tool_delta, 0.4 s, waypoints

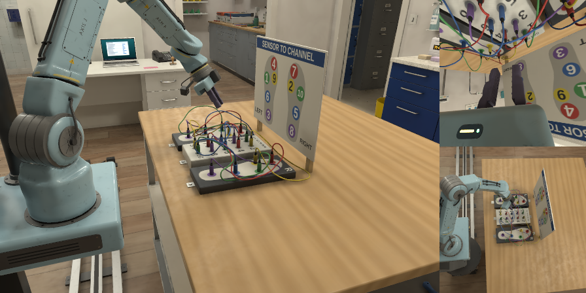R -3 299 1018, 52 85 -11, 21 0 98, 23. Base. Camera 480, 0 41 91, 100 0 0

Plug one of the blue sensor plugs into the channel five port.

R496492475 B500500500
